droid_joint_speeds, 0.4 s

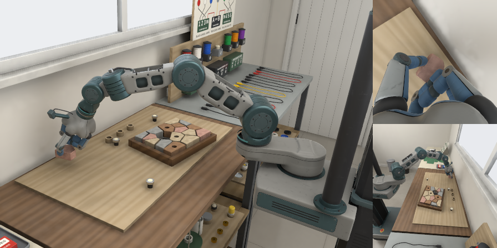R joints -20 -12 52 60 14 40 101, 782 321 86, 47 7 -88, 15 -99 0, 50, tips 0 -36 158, -23 0 97, 0 33 159, 15 0 130. Torso joints 566. Base. Camera -81 1128 719, 41 -81 -42, -88 -48 6

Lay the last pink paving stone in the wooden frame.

[0.63, -0.15, -0.75, 1.11, -0.90, -0.36, -0.85, 0.78, 0.000, 0.000, 0.000, 0.000, 0.000, 0.000, 0.000, 0.000, 0.000, 0.000, 0.000, 0.000, 0.000, 0.000, 0.000, 0.000]
